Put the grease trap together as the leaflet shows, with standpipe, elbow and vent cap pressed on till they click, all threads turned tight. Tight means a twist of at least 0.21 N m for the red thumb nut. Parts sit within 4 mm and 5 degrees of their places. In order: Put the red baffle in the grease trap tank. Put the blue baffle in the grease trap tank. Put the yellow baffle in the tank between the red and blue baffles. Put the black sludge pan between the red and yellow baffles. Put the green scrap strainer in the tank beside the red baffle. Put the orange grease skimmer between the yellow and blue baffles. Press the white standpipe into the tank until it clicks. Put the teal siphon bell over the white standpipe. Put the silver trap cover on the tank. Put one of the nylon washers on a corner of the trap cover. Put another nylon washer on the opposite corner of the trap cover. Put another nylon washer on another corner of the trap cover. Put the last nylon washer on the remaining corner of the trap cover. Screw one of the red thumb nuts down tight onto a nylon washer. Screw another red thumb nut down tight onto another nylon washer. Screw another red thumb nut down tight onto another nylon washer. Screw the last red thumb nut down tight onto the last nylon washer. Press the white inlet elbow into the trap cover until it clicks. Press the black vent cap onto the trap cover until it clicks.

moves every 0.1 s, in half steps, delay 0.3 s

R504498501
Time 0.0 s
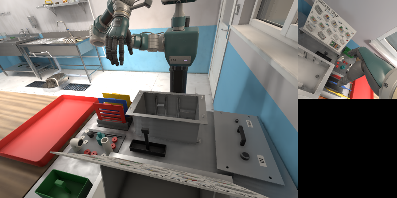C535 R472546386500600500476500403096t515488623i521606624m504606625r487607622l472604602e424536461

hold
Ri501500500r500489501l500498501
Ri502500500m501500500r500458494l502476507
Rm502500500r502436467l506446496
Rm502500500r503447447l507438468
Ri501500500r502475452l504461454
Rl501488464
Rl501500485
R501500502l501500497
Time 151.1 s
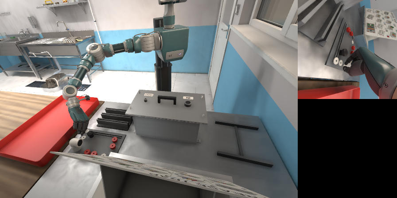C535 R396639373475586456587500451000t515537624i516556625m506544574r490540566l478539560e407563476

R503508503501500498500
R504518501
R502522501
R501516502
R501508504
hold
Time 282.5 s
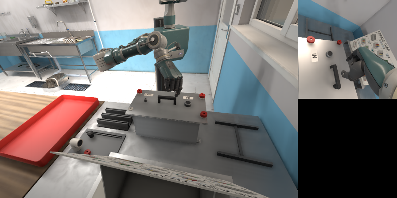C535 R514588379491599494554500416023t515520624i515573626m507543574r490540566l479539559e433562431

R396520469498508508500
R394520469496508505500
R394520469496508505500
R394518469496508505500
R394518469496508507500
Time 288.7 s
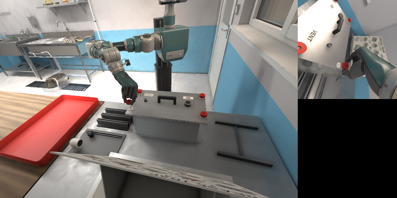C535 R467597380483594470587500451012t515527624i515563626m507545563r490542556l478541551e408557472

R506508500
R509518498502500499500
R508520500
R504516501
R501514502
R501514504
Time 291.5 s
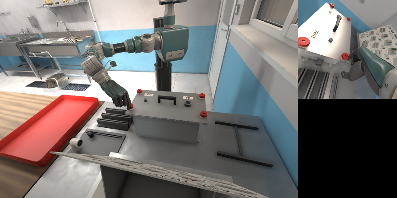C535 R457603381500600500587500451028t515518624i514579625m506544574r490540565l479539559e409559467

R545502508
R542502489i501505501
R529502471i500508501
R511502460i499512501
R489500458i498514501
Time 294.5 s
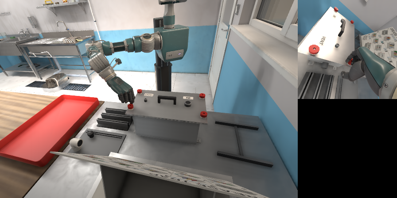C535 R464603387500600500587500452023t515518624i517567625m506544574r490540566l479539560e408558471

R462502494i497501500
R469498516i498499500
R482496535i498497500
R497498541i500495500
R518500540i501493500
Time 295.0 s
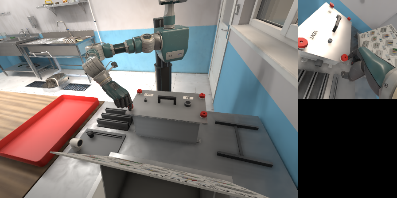C535 R459604380500600501587500451029t515518624i515581626m506544575r490540566l479539560e410560465

R538500535i501495499
R549502511i501500500
R545502487i501504500
R530504467i500508501
R516502457i499511501
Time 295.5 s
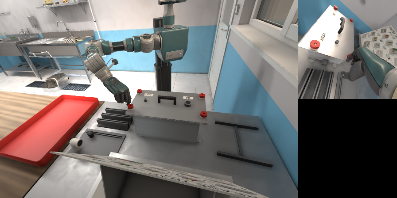C535 R460603388500600500587500451024t515518624i515570624m506544574r490540566l479539560e407556473

R513502460i497513502
R512502470i497508501
R515500490i499501500
Ri500497500e499496496
Ri500496500
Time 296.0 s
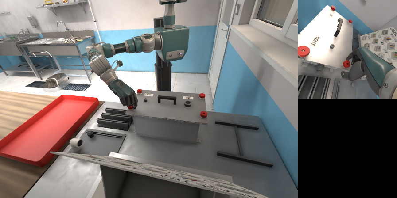C535 R466604381500600500588500452028t515518624i515578625m506544575r490540566l479539560e410561465

hold
hold
hold
R492498508
R483496510
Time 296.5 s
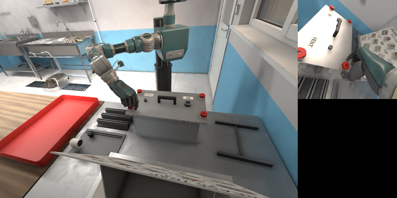C535 R467604380500600500587500451027t515518624i515576626m506544574r490540566l479539560e411561463

R471496500
R465498490
R461500498
R462498517i501497499
R476496535
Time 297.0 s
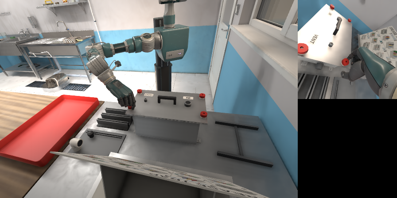C535 R463603380500600500587500451028t515518624i515578626m506544574r490540566l479539560e410560465

R496498545
R520500541
R537500531
R545500508i500502501
R545502487i500504501
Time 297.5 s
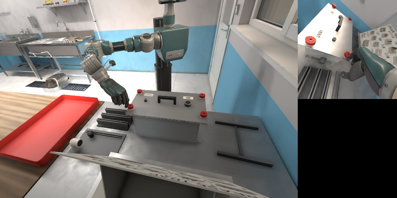C535 R456603385500600500587500451026t515518624i515574625m506544574r490540566l479539560e408557471

R532502467i499507501
R513502454i498510501
R486500453i497511501
R466500466
R460498495i499500500
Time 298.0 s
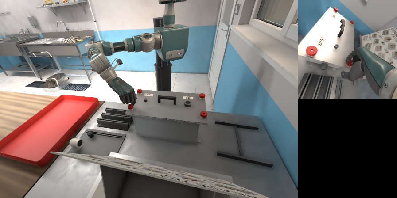C535 R465603385500600501588500452024t515518624i518571625m506544574r490540566l479539560e409558469

R464496519i500497500
R477496537
R496498545i501497500
R519500543
R539500533i501498500
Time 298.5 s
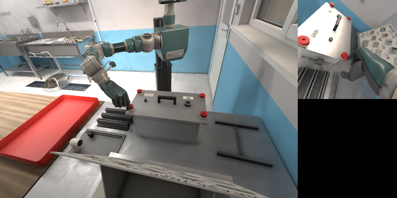C535 R457603381500600500587500451028t515518624i515578626m506544574r490540566l479539560e409559467

R549500509i501501500
R547500486i500503500
R530500465i500505500
R511500453i499507501
R485500456i498507501
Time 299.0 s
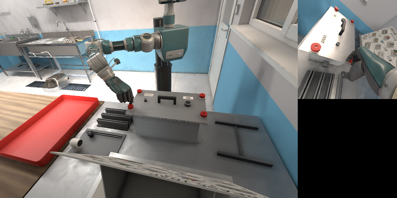C535 R463603388500600500587500451024t515518624i516571625m506544574r490540566l479539560e408556472

R465500468
R460498495i499499500
R464496519i500498500
R477496537i500497499
R496498545
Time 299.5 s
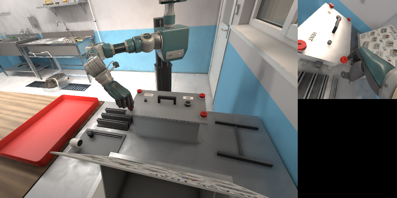C535 R461604378500600501587500452028t515518624i515578626m506544575r490540566l479539560e410560464

R519500543i501497500
R539500531
R547500509
R545500486i500504500
R530500465i499505500
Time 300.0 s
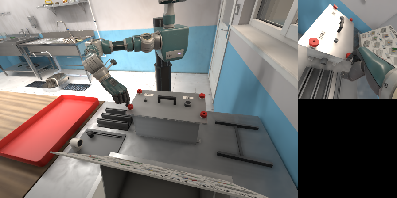C535 R458603387500600500587500451025t515518624i515573625m506544574r490540566l479539560e407555473

R517500453i498509501
R512500458i497512502
R508498463i497517502
R503500474i496515501
Ri499501500
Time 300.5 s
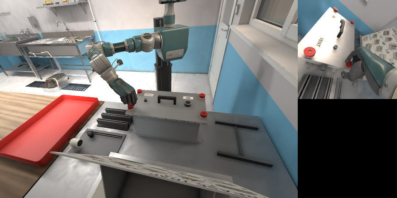C535 R467603384500600502588501453021t515518624i519564624m506544575r490540566l479539560e409559466

Ri500496500
R504496507
Ri500496499
hold
Ri500499500
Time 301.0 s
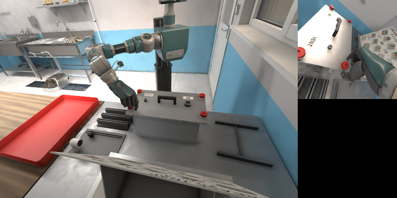C535 R467603380500600500587500451028t515518624i515578626m506544575r490540566l479539560e411561463

hold
Rt500504500i500496500
Ri500495500
Rt500504500i500495500
Rt500504500i500495500
Ri500495500
Rt500504500i500495500
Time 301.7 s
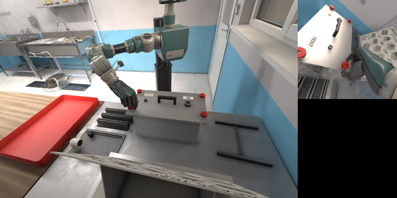C535 R467603380500600500587500451022t515521624i515572625m506544574r490540566l479539560e411561463

Rt500504500i500495500
Ri500495500
Rt500504500i500495500
Rt500505499i500494498
Rt501518495i503482494m500500497r500500498l500501498
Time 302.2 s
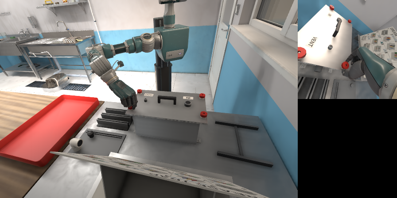C535 R467603380500600500587500451014t515526624i515566626m506544574r490540566l479539560e411561463

Rt503530489i505471487r500500497l501500497
R501498502500508500500t503533486i506468485m500500497
R501498502500522500500t503533486i506467484m500500497r500500497l501501497
R501498504500532500500m500500497r500500497l501500497
R501496502498536499500i506468485m500500497
R499496502498536499500m500500497r500500497l500500498
R499496502500536500500
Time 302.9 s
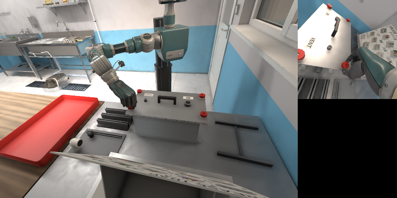C535 R467604380500600501584501445010t515529624i515563625m506544571r491540563l479539557e410561464

R500498500500536500500t509532487m500500497r499501497l500500498
R500496500500536500500
R499496502498536499500t512532486m500500497l500501498
R499498502500538500500
R499496502500534500500t515533486m500501498r500501499
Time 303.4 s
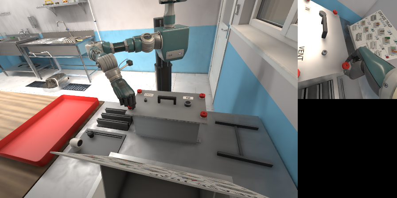C535 R467604380500600501562501422009t509529624i516563625m506544567r491540559l479540553e409558468

R499496502500524500500
R499496504500516500500t517533486m500501499r500501499l500501499
R499496504500514500500
R499496504500514500500
R501496502499514502500t518533486r500501499
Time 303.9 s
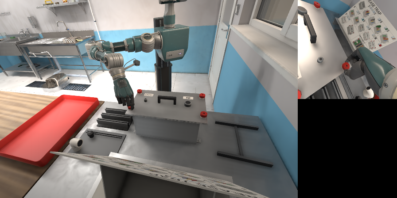C535 R468604380501600500538500408009t507529623i517562625m506545563r490541557l479541551e409557469

R501496502499512502500
R501496502500512500500t520533486i505470486
R501496504500514500500
R501496504500514500500
R501498502500514500500t519534485i505471487
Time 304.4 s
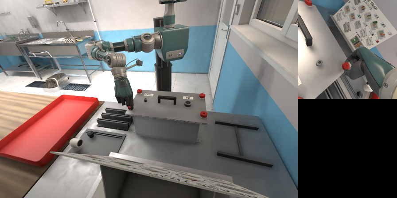C535 R468604380500600500528500404009t507529623i517562625m506545563r490543556l478542551e409558469

R501498502500498500500
hold
Rt519534485i504470486
hold
hold
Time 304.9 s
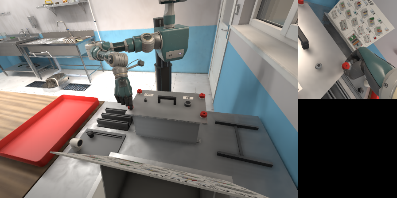C535 R467604380501600500521500402010t510529624i517562625m506545563r490543556l478542551e409558468

Rt514525491i502477491
R503500503t505507498i501493498
Rt500499500i501501500
R501496504t501499500
R501486504t501499500i500502500
R501478502t501498500i500502500
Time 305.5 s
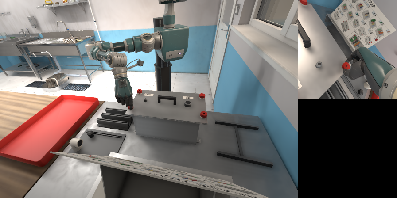C535 R468604380501600500524500403012t509528624i516563625m506545563r490543556l478542551e409558468

R501474502t502494500i500506500m500499502r500499502l500499501
R501478502t503493500i499508500m500499506r500499504l500499504
R501484502t504495501r500498507l501498506
Rm500500506l500500504
Ri499501500m500500506l500500502
